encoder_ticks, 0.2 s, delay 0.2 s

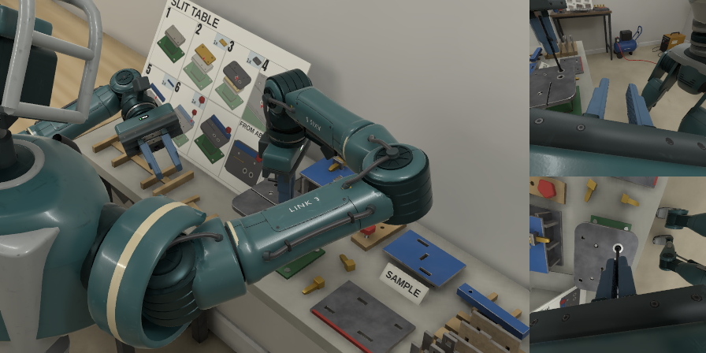R joints 104 40 -104 103 -81 83 -39, 457 -162 162, 0 0 -100, -98 -18 0, 4. L joints 42 24 -34 80 119 -100 90, 410 54 166, -54 -81 -23, -78 58 -23, 26. Torso joints 425. Base. Camera -498 -694 1070, 67 40 -62, 52 -86 0
3227,2502,867,3216,1126,2989,1600,4,2525,2319,1663,2963,3405,912,3075,26,425,0,0,2048

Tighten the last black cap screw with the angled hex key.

3233,2501,853,3214,1131,2975,2029,0,2526,2319,1663,2962,3405,912,3074,26,425,0,0,2048
